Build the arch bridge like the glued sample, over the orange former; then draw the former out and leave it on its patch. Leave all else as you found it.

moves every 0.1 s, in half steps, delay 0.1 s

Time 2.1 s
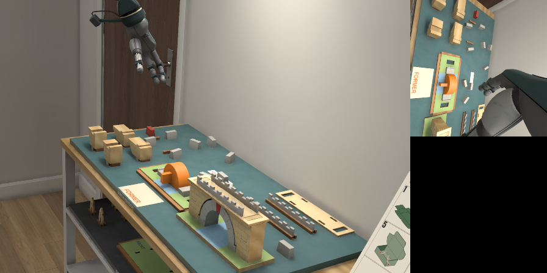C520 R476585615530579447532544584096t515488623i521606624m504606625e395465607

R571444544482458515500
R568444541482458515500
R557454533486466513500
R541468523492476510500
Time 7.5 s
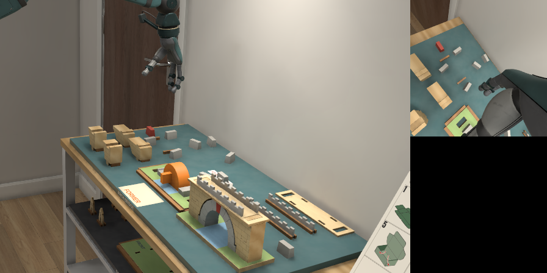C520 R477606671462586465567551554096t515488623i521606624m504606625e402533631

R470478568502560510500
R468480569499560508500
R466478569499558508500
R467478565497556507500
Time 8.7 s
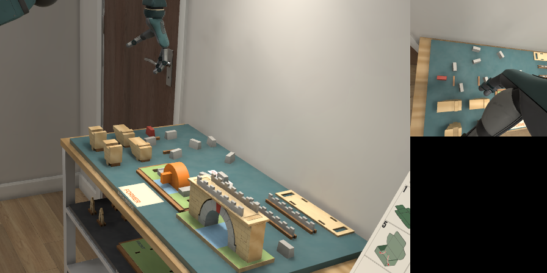C520 R462596703441580512578560484096t515488623i521606624m504606625e399541643

R514504463503514495500
R525510424507528493500
R527508404508536490500
R529510401508540488500
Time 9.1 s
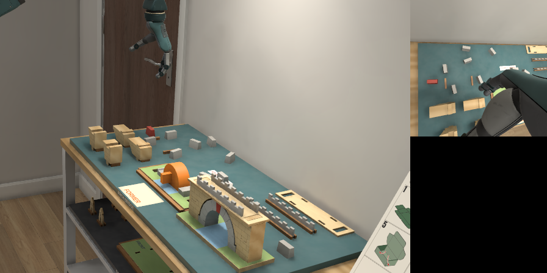C520 R466598692446581522578558475096t515488623i521606624m504606625e397532638

R531514401508540488500
R531514401508540488500
R531512399508540490500
R531512399508540490500
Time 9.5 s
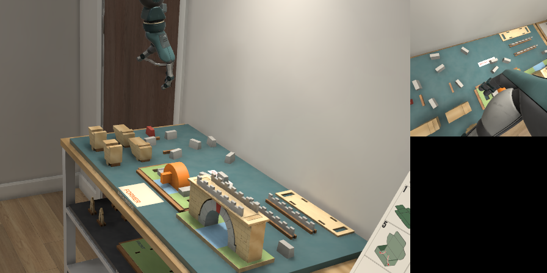C520 R473601672463583542572554456096t515488623i521606624m504606625e392519625

R531514401508538488500
R531514399508538488500
R531514399508540488500
R529514399510540488500
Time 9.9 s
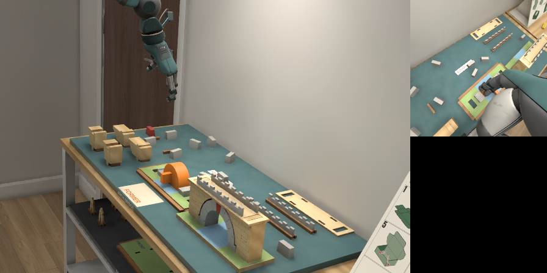C520 R480603651485582555560552439096t515488623i521606624m504606625e390513615

R529514401510538488500
R529514401510538488500
R529516401510538488500
R529516401510538488500
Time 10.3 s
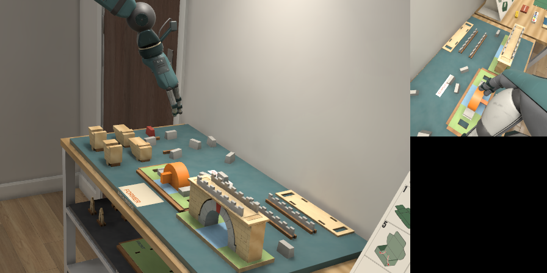C520 R488606630510578562545552427096t515488623i521606624m504606625e389511606

R529516401510538488500
R529516401510536488500
R528518408508534486500
R524520417508530488500
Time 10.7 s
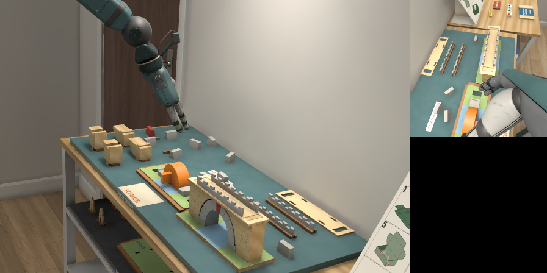C520 R495610610534571561528554421096t515488623i521606624m504606625e390511600

R517518436506524491500
R511516457505516493500
R506510477
R504506489500502498500
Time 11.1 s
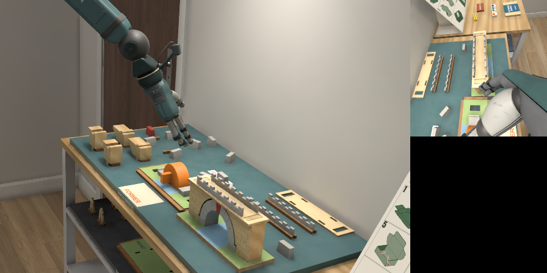C520 R499613598547566558519556420096t515488623i521606624m504606625e393513595

R501502494
hold
hold
R500500500
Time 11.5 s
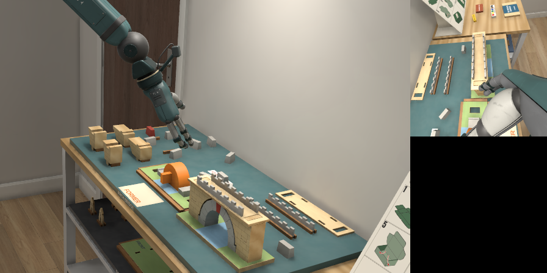C520 R499614597548566558519556419096t515488623i521606624m504606625e393514595

hold
Ri499500500m500493500
Ri497500500m500467494
Ri495500500m501444473
Ri495500500m502447456
Rm502469459
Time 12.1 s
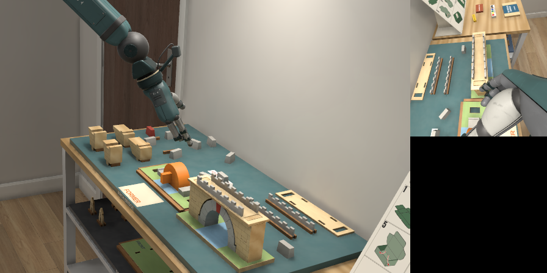C520 R499614597548566558519556419081t515488623i518605624m504562611e393514594

hold
Rm500497491
Rm500500494
hold
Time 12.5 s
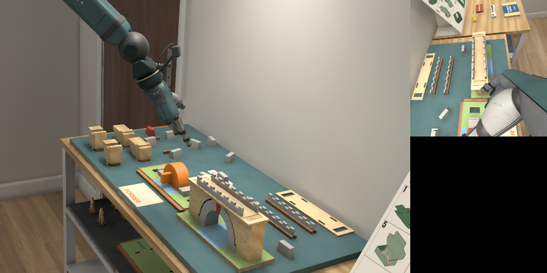C520 R499614597548566558519556419071t515488623i515605624m506543578e393514594

R499506516494488499500
R499518541486470499500t500502501i500496501
R498526559479456498500t500512502i500483502
R498528569475448496500t500512501
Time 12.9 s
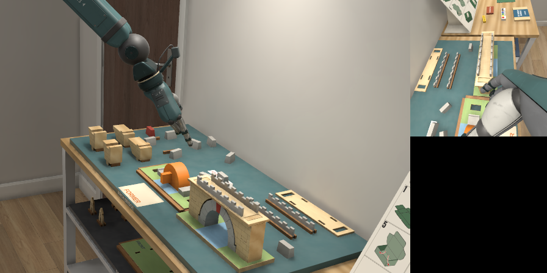C520 R499617603540570559532550420070t515488623i515603624m506544574e394514596

R499528571475446494500t500513501i500486501
R497528574475446494500i500497500
R497528574475446494500i500497500
R497528574475446494500t500502498i500497500
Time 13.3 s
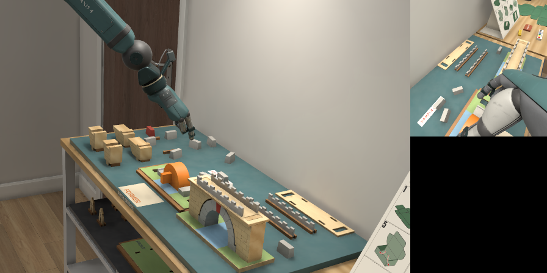C520 R497623618518580556565534431047t515504626i515588626m506544574e397517601

R495530576474446492500t500506499
R495530576474446492500t500502500i500497500
R495528576474448492500t500504500
R493528576476448490500t500501500i500499500
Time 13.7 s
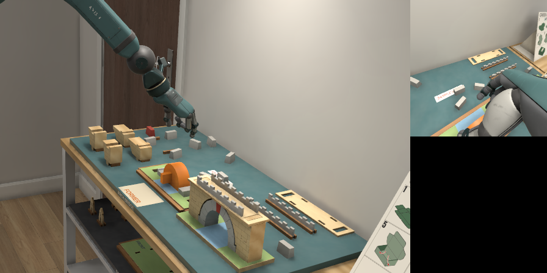C520 R496630633502590543589518458042t515507625i515584626m506544574e400522607

R493528576476448488500t500515499i500487499m500500498
R491530577474446490500t499500500i500500499m500499500
R491530577474446488500t499500500i500502500
R489530577476448488500t500495500m500500501
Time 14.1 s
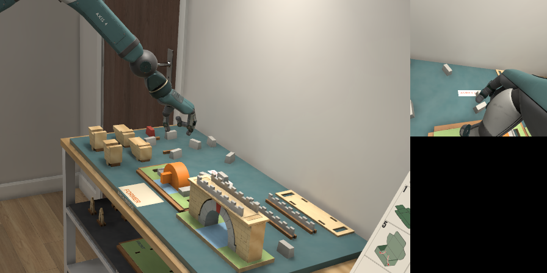C520 R494637649495597524600506495032t515514625i515579625m506543573e403527615

R489530577476448488500
R489530577475448486500
R487532577475448484500
R487532575475448484500
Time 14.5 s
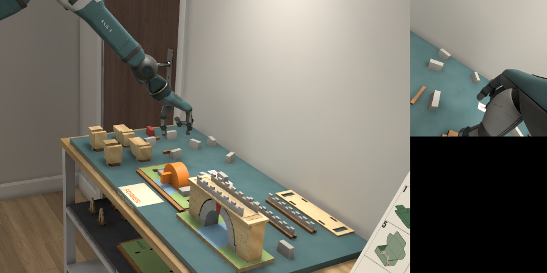C520 R492644665500600503594499534038t515510624i515584626m506544574e405533624

R487532575475448484500
R487532573475450484500
R489536561479456485500
R492542544483468487500
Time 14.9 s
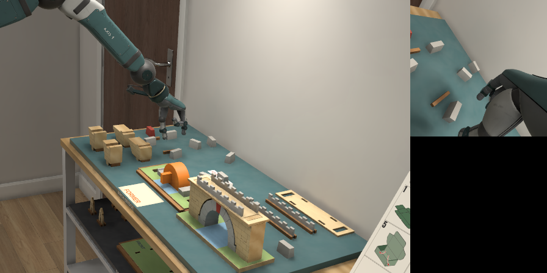C520 R490651679513598486574500567039t515510624i515584626m506544574e405540632

R496532523492482491500
R498512511497494496500
R500500502
R500500500500500500500
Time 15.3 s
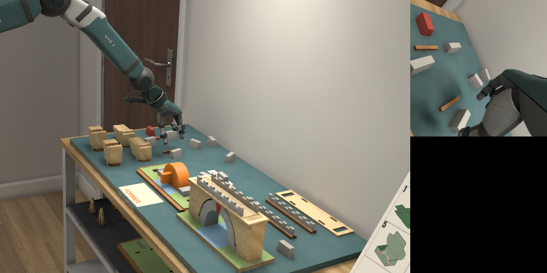C520 R490656684520596482565500576039t515510624i515584626m506544574e406546636

hold
R504514497
R507536493500502500500
R508544490500504502500
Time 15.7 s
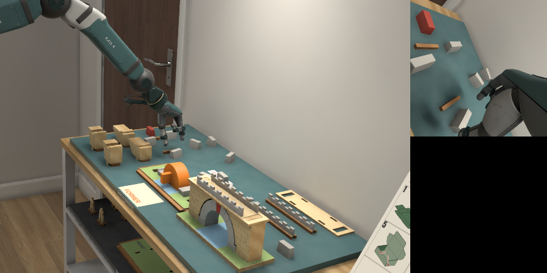C520 R490657684520596482565500576039t515510624i515584626m506544574e406547636

R509536492
R505526495
R503518495t500504500i500499500
R504510497t500506500i500496500
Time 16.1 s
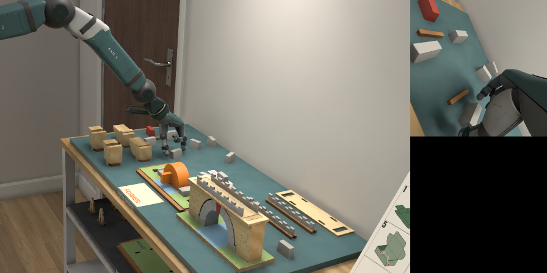C520 R492666682519596482567501574038t515510624i515584626m506544574e409553637

Rt500506500
Rt500504500i500496500
Rt500503500i500495500
Rt500503500i500495500
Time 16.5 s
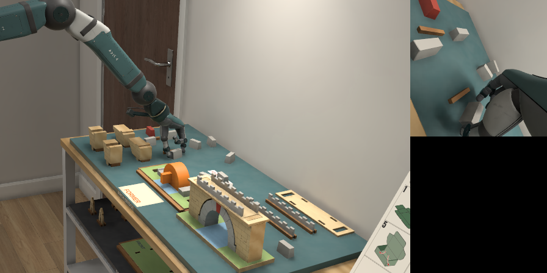C520 R493667682519596482567501574030t515516624i515580626m506544574e409555636

Rt500498500i500495500
Ri500494500
Ri500494500
Ri500494500
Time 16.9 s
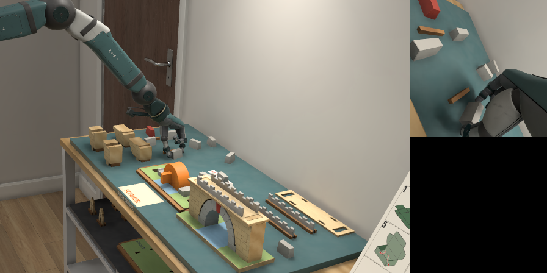C520 R493667682519596482567501574028t515516624i516574626m506544574e409554636

Ri500493500
Ri499493500
Ri500493500
Rt500504500i500496499
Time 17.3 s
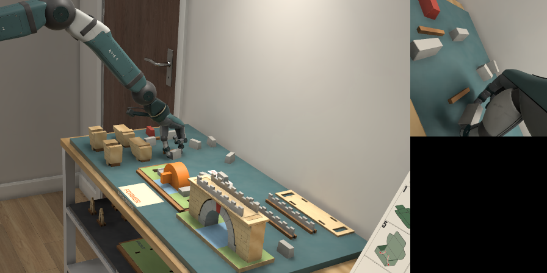C520 R493667682519596482567501574026t515514624i515567626m506544574e409554637

Rt500507499i500496498m500500498
Rt500509499i500495498m500500497
hold
R501492496502502500500t500507500i501494499m500500497
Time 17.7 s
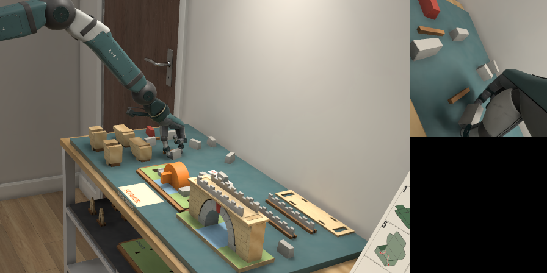C520 R493667682519596482567501574025t515515624i515566625m506544572e409554636

R503482493m500500497
R507484484500502500500
R515492473500504498500
R517502471
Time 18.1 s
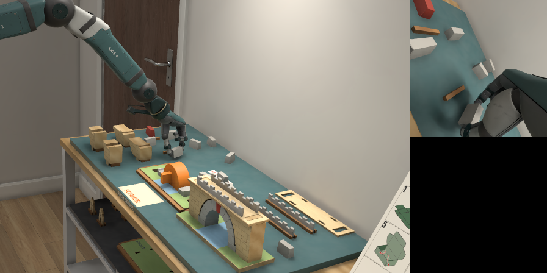C520 R494664679519596482568500573025t515516625i515566626m506544569e409552635

R512508477498502500500
R508512486
R503514493
R500512498495492493500
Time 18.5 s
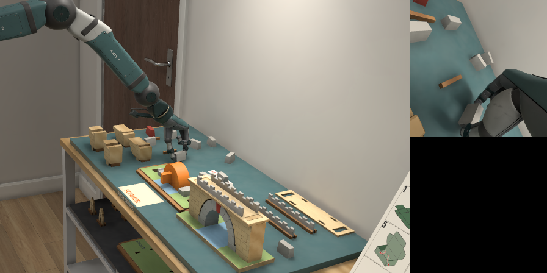C520 R496666675519596481569501572025t515516625i515566626m506544569e411554633

R496508501487478484500
R494506501484470477500
R494506501481468473500
R492506501481468471500
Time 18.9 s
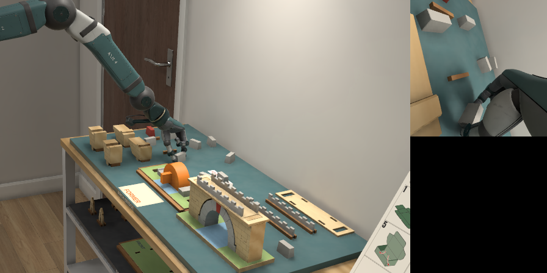C520 R496667675535591477556499583024t515516625i515566626m506544569e410554634

R492504501482470469500
R494496501492484479500
R498486498505502495500
R504482497521518504500
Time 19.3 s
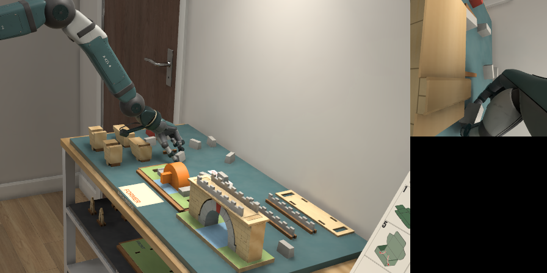C520 R495666675554581476542498591024t515516625i515566626m506544569e410553635

R504486497534530510500
R504490497541538515500
R505492495546540516500
R505492493547540514500
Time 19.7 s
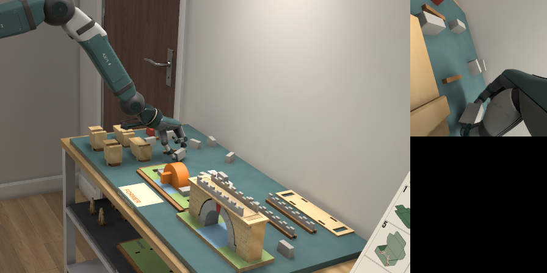C520 R496664675542590488563481575024t515516625i515566626m506544569e410551634

R503492491547538514500
R503494493547538514500
R503496493548538516500
R503500491550536515500
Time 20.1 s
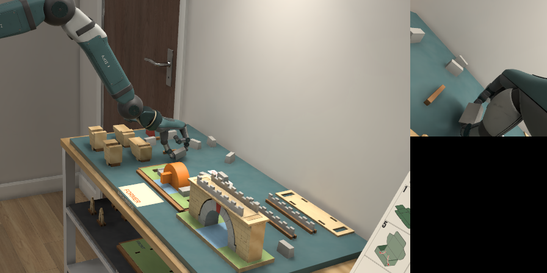C520 R496663675531594511584467544024t515516625i515566626m506544569e410551632

R503504491549536514500
R501508492551534513500
R501510492551534513500
R501510492551534515500
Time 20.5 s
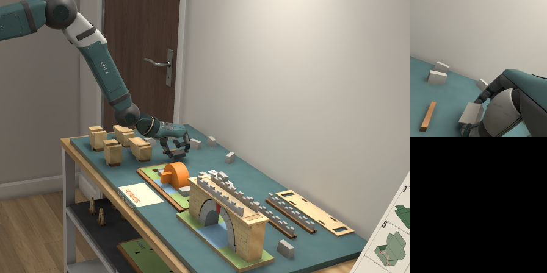C520 R496664674528588538594467507024t515516625i515566626m506544569e412553630

R499510492551532515500
R499510492553530513500
R499510492553530513500
R499512492551528513500
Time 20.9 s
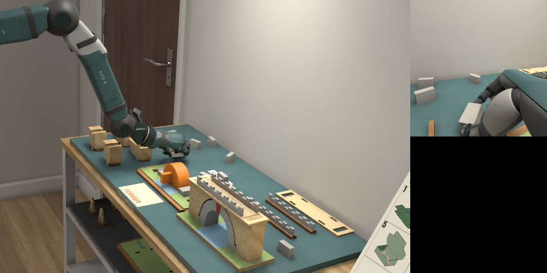C520 R496665674530574560595479477024t515516625i515566626m506544569e413557629

R499510494547524514500
R499514496532516508500
R500516498515508503500
R502510500495500505500
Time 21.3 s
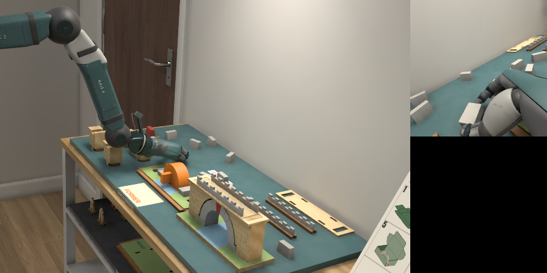C520 R496667673537554576590499457024t515516625i515566626m506544569e415562629

R502502502477492510500
R503496504468486514500
R503494504464484515500
R505494503466482512500
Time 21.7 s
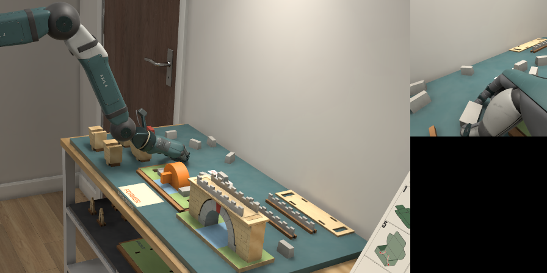C520 R496668674527568568593500463024t515516625i515566626m506544569e414559629

R505494503465480510500
R505496503465478510500
R505496505467476508500
R503496506470474505500
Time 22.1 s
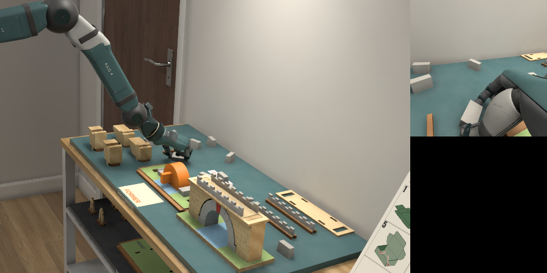C520 R496668674511585551598500479024t515516625i515566626m506544569e413555629

R503496506470474503500
R503498506472472503500
R501498506472470501500
R501498506473470499500
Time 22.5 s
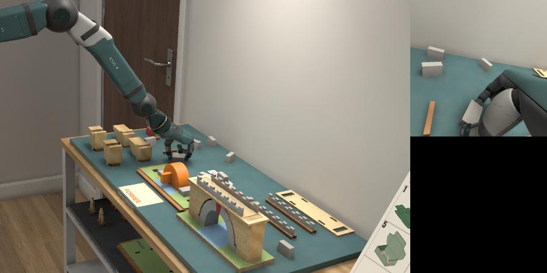C520 R497668674501594535600500497024t515516625i515566626m506544569e413555630

R501498506475470498500
R501500504475468496500
R501498504477468494500
R499498506479468494500
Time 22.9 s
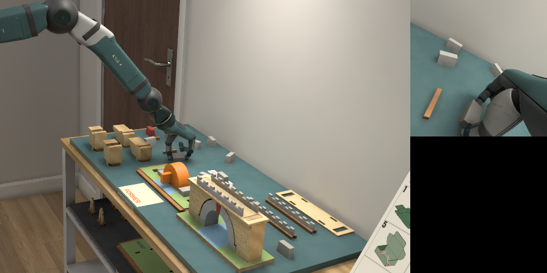C520 R497668674497599513597500524024t515516625i515566626m506544569e413556631

R497500505478468492500
R499500504480468491500
R499500504480468489500
R497500505480468489500
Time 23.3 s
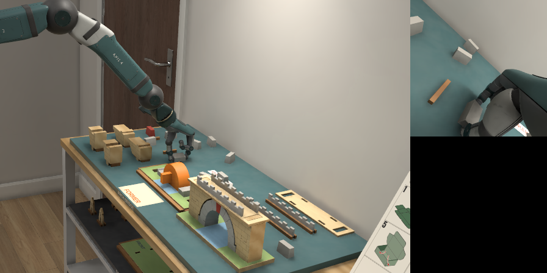C520 R497668675502600497589500546024t515516625i515566626m506544569e412556632

R495500505481468487500
R497500505481468485500
R496502503483470485500t500506499i501494499m500500499
R496500501488480490500t500503500i500498500
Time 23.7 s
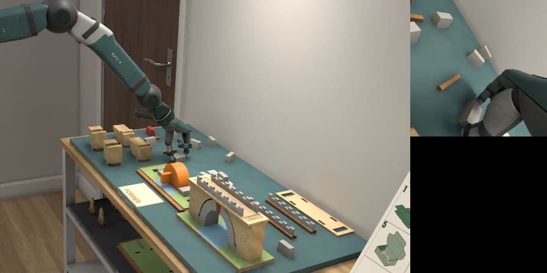C520 R496668675514598484575500567024t515516625i515566626m506544569e411556633

R498500500t500499500i500501500m500500501
Rt500497500i500502500m500500501
R502500500500500500500t500495500i500504500
Rt500489499i500517499m500500502
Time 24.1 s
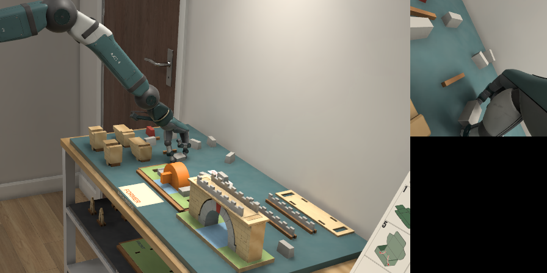C520 R496668675519597481570500571027t515514625i515568626m506544569e411556634

Rt500493499i500515499
Rt500499500i500510499m500499503
Rt500504500m500500503
Rm500500503
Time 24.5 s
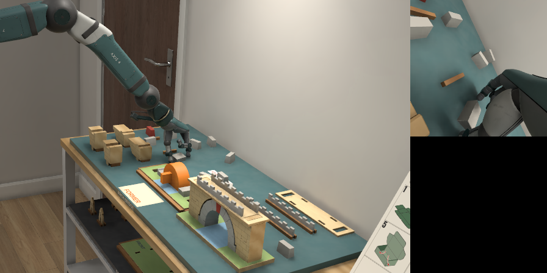C520 R496668675519596481570500571042t515507624i515583625m506544571e411556633

hold
hold
R495500497
R493500495500498498500t501504500i500495500
hold
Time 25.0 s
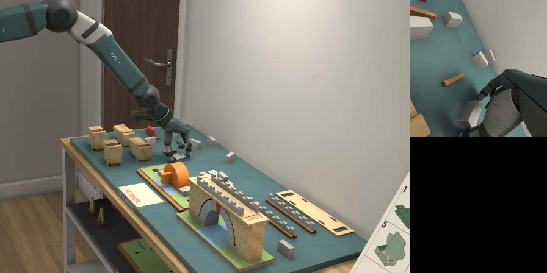C520 R496668675519596481570500571037t515511624i515582625m506544574e411555633

R498500498t500504500i500495500
Rt500504500i500495500
Rt500504500i500495500
hold
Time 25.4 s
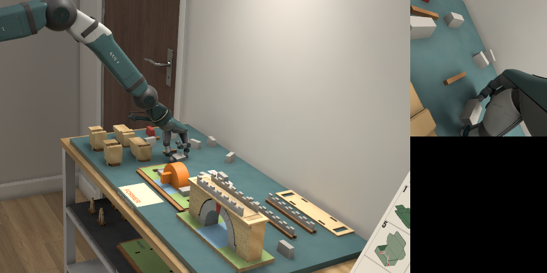C520 R495668675520596481570500572030t515515624i515577625m506544574e411554633

Rt500504500i500496500
Rt500504500i500496500
Rt500504500i500496500
Rt500499500i499500500
Rt500503500i500497500m500500499
Rm500500497
Rt500505499i500496499
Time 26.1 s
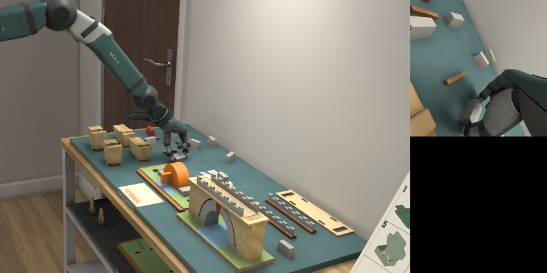C520 R495668675520596481570500572024t515519624i515572625m506544574e411555633

Ri500495499m500500497
R500496500t500505499m500500497
R500482498
R496466491
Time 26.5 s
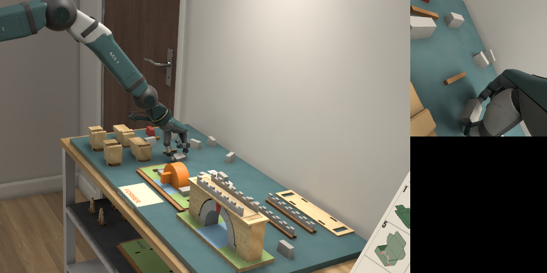C520 R495667675520596481570500572023t515520624i515571625m506544570e411554633

R487450472500504500500
R477444449500506502500
R468456426500510500500
R462476411500512500500
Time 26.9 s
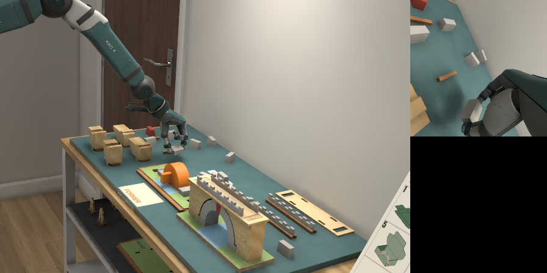C520 R492658669519596481571500570022t515520624i515571625m506544569e408544630

R458488404500512502500
R458492402498514502500
R458492402498514500500
R458492402500514500500
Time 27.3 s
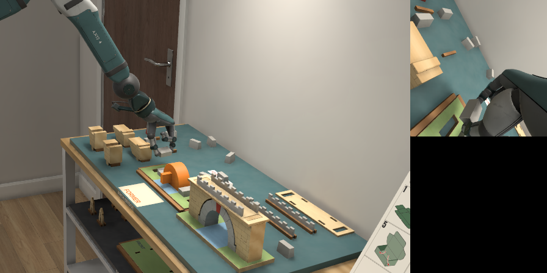C520 R483654649517596479578500563022t515520624i515571625m506544569e405532621

R458494402500516502500
R458494400498516502500
R460494400498518500500
R460494400500518500500
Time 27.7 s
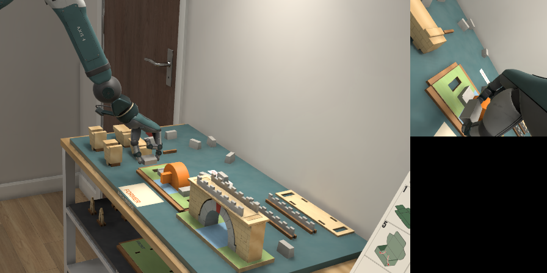C520 R474652628515596477585500553022t515520624i515571625m506544569e402524612

R460494400500520500500
R458494400500520502500
R458492400498520502500
R458492400498522500500
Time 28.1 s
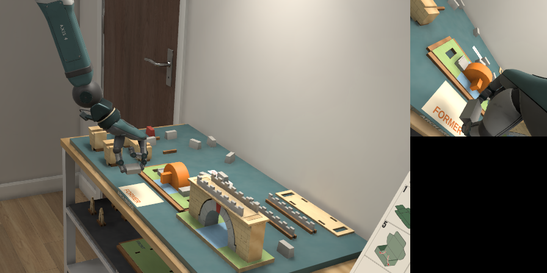C520 R464651607511596476592499540022t515520624i515571625m506544569e398519602

R460494400500522500500
R463494409500522500500
R477496441
R492498477498504500500
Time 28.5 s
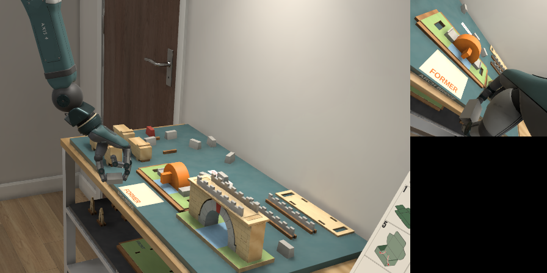C520 R456650589508596474596499527022t515520624i515571625m506544569e395515592

R499500494
hold
hold
hold
